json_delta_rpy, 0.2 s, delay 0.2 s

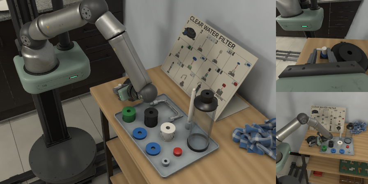R 339 261 40, -86 -14 -49, -17 99 1, 34. Base. Camera 1289 -148 906, -67 35 -65, 47 88 0

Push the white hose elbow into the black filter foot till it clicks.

{"arm": {"grip": 0.18}}
